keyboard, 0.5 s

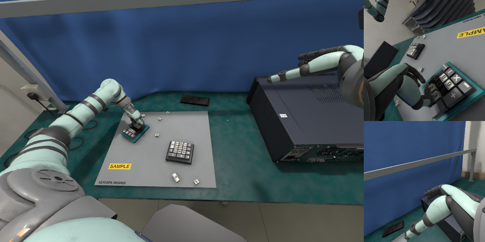R 199 154 245, -45 56 70, 83 -4 56, 81, tips 13 -10 103, 18 89 104, 3 90 105. L -256 536 427, -5 100 2, -87 -6 49, 7, tips 15 -25 91, 15 -54 92, 6 -37 62. Base. Camera 594, -5 77 63, 100 6 0

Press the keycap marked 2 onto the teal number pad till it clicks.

L> a3 f11 w3 l1 x7 thumb 0 -4 0 index 1 9 0
